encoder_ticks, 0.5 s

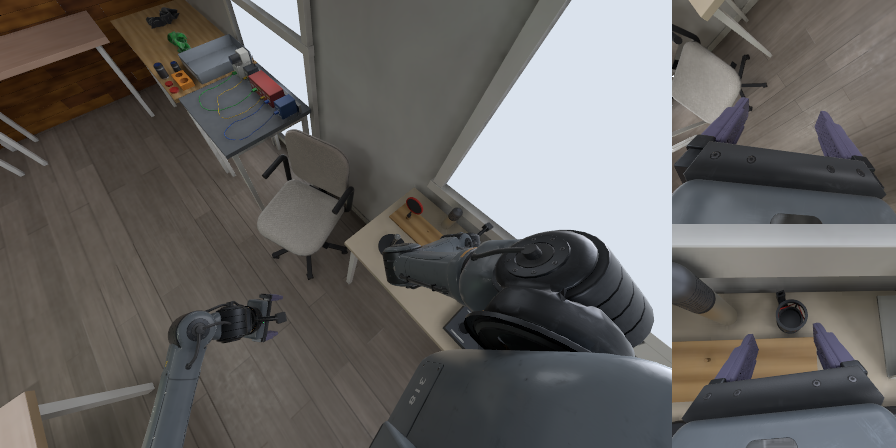R joints 28 4 127 75 7 -28 130, 6 -685 109, -17 -56 -81, -99 9 14, 78. L joints 40 18 -64 82 -74 -32 164, 400 2 248, -8 -30 -95, -53 82 -22, 94. Torso joints 733. Base. Camera 199 -49 1046, 28 -35 -89, -78 -62 0
2361,2091,3489,2904,2130,1730,3521,78,2499,2257,1325,2982,1201,1688,3914,94,733,0,0,2048

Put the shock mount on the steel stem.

2284,2169,3539,2775,2053,1700,3617,78,2499,2257,1325,2982,1201,1687,3915,94,733,0,0,2048
